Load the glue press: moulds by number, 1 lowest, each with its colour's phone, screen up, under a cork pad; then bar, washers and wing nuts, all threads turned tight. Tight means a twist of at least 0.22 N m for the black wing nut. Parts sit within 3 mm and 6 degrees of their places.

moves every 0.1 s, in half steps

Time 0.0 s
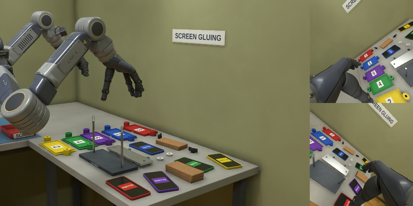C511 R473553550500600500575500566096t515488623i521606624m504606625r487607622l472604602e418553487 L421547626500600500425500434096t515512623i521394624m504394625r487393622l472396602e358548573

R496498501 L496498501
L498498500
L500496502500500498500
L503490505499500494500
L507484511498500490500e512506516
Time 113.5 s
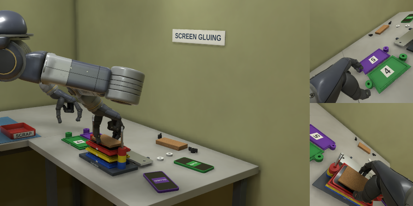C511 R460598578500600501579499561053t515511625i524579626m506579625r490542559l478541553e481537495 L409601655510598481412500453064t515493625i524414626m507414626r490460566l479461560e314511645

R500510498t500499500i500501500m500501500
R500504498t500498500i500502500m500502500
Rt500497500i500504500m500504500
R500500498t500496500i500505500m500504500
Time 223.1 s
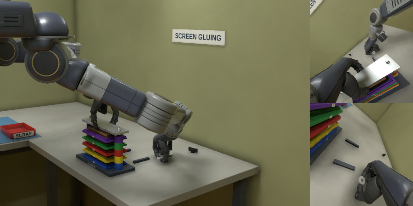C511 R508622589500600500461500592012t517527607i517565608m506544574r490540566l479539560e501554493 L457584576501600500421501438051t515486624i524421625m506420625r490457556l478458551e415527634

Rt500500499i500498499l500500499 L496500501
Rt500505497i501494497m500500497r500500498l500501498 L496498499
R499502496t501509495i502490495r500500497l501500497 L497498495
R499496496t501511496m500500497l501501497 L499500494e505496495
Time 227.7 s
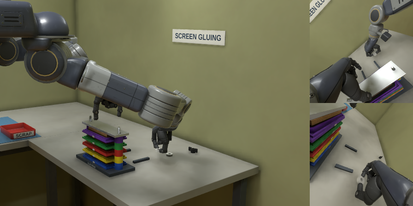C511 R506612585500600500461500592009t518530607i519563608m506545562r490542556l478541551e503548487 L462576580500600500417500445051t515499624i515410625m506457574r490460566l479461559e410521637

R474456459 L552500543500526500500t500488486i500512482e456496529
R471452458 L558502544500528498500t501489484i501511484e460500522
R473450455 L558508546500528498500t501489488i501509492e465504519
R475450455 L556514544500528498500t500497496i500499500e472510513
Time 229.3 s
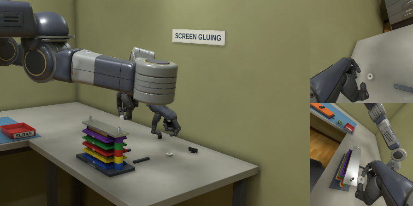C511 R476575557500600500461500592009t518530607i519563608m506545562r490542556l478541551e500528458 L514605603499600500403499526020t517478606i517429608m506456574r490460566l478461560e415539631

R478512503 L520552489500522498500
R488520503 L507546494500516500500
R494520499 L501534498
R498514499 L498522499
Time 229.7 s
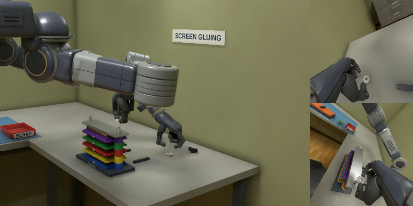C511 R473579557500600500461500592009t518530607i519563608m506545562r490542556l478541551e500529458 L517615601499600500407499538020t517478606i517429608m506456574r490460566l478461560e419547624

R498508500 L496510499501500498500
hold
R498500500
L498498500
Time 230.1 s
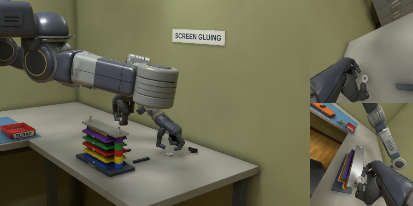C511 R473580557500600500461500592009t518530607i519563608m506545562r490542556l478541551e500530458 L517617601500600500407500538020t517478606i517429608m506456574r490460566l478461560e419548624

hold
hold
R496508499t502511495r500501499 L498512499
R494518499 L498524499
R496522499t502510496i501489495 L496526499e507510488
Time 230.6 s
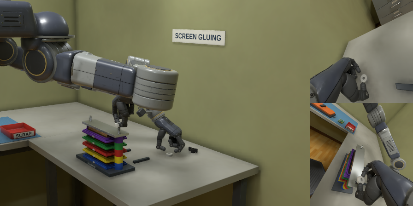C511 R473582557500600500461500592009t518530607i519563608m506545562r490543556l478541551e499531458 L517619601500600500407500538020t517478606i517429608m506456574r490460566l478461560e419549623

R498520499t502507497i501492497 L496522501t500496500i500504500e506506490
R498520500t500503499i500497499 L498514500t500495500i500505500
R498522500t500499500i501501500 L498508500i500505500
Rt499498500i500502500 Li500505500
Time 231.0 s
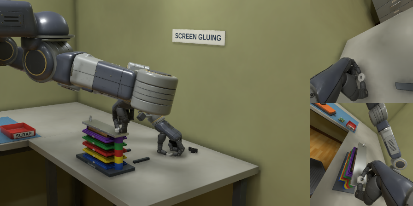C511 R473587557500600500461500592010t518529607i518564608m506545562r490543556l478541551e499534458 L517623601500600500407500538014t517473606i517433607m506456574r490460566l478461560e420550621

R496504501t499496501i500503500 Li500505500
Rt499495500i500504499 Lt500498500
R498498500t499494499i499506499m500499505r500498504l500500503 Lt500502500i500500501
R498492500t499497499m500499506r500499503l500499503e503492503 Lt500498499i500503499m500500499r500500499l501500499
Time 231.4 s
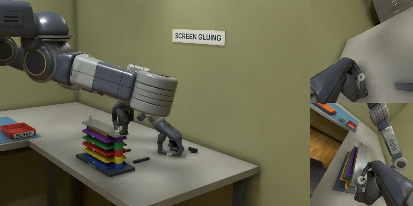C511 R473587557500600500461500592018t517524607i518568608m506544563r490542556l478541552e499534458 L517623601500600500407500538012t517473606i518436607m506456574r490460566l478461560e420550621

R498486500m500501507r500498507l501497504e504486501 L494502499t501494498i501506498m500500497r500500497l501500497
R498478500m500500506r500499504l501498505 L494498499t501491497i501508497
R498470500m500500505l500500503 L496490501t501493497m500500497r500500497
R496464499m500499504r500500502l500500503 L496482501t501491497i502509497m500500497r500500497l501499497
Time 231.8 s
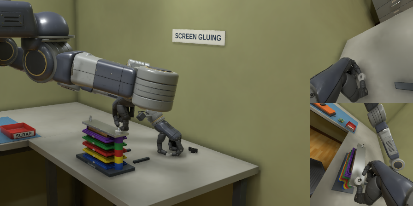C511 R473583557500600500461500592020t516523606i517571607m506544572r490540562l479539557e500531458 L517622601500600500407500538010t518471606i518437607m506456571r490460563l479461557e419550622

R496466499r500500502 L496474499m500500497
R498478499 L498470500i502510496m500500497r500500497
Rr500500502l500500501 L498470499m500500497r500500497l500500498
L498480499
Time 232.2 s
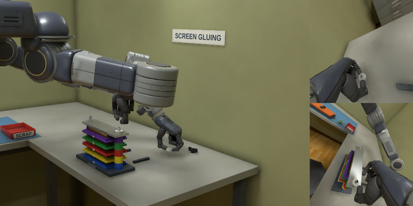C511 R473578557500600500461500592020t516523606i517571607m506544574r490540565l479539559e500529458 L517617601500600500407500537009t518471606i518437608m506456567r490460560l479460554e419548624

Lt499492496m500500497r500499497l500500498
R496500501 L498496500
hold
Lm500499498r500499499l500499499
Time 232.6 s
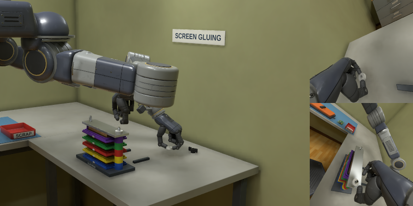C511 R473578557500600500461500592020t516523606i517571607m506544574r490540565l478539559e500529458 L517616601500600500407500538009t518470606i518437608m506456565r490459557l479460552e419547624

hold
R500500502500502500500t501504500i500496500 L494496501
R518502508500508500500t501502500i500498500 L479486505i502511495r499499499l500499499
R539508517500514500500t500505499i500496499m500500498r500500499l501500498e504498509 L458472512
